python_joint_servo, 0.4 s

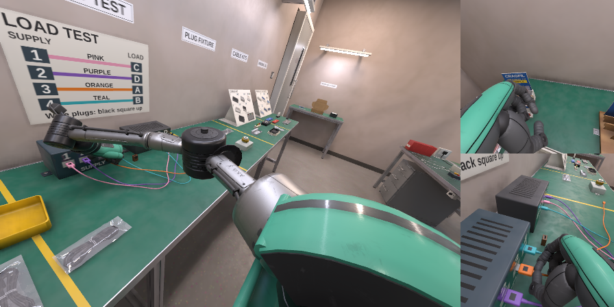R joints 101 31 -95 61 46 -88 136, 735 -314 44, 45 -3 -89, -6 -100 0, 0, tips 18 40 107, 19 51 108, 6 45 63, -11 44 55, -22 42 51. L joints 101 69 -45 107 70 -98 76, 545 329 323, 26 -33 -91, -78 -63 0, 4, tips 17 -33 107, 18 -61 107, 6 -43 74, -10 -40 66, -22 -39 59. Torso joints 154. Base. Head -59 21. Camera 157 -80 422, 38 -81 -46, -83 -51 21
right.servo_j([1.771, 0.533, -1.653, 1.065, 0.808, -1.529, 2.382])
right.gripper.move(0.000)
right.move_thumb(0.018, 0.040, 0.107)
right.move_index(0.019, 0.051, 0.108)
right.move_middle(0.006, 0.045, 0.063)
right.move_ring(-0.011, 0.044, 0.055)
right.move_little(-0.022, 0.042, 0.051)
left.servo_j([1.769, 1.201, -0.792, 1.870, 1.229, -1.718, 1.321])
left.gripper.move(0.004)
left.move_thumb(0.017, -0.033, 0.107)
left.move_index(0.018, -0.061, 0.107)
left.move_middle(0.006, -0.043, 0.074)
left.move_ring(-0.010, -0.040, 0.066)
left.move_little(-0.022, -0.039, 0.059)
torso.move(0.154)
base.move(0.000, 0.000, 0.000)
head.move(-1.036, 0.359)

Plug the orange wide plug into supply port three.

right.servo_j([1.761, 0.488, -1.649, 0.988, 0.794, -1.499, 2.387])
right.move_thumb(0.021, 0.058, 0.094)
right.move_index(0.023, 0.033, 0.093)
right.move_ring(-0.010, 0.044, 0.055)
right.move_little(-0.021, 0.041, 0.051)
left.servo_j([1.769, 1.196, -0.795, 1.864, 1.225, -1.717, 1.319])
left.move_thumb(0.017, -0.032, 0.107)
left.move_little(-0.021, -0.040, 0.059)
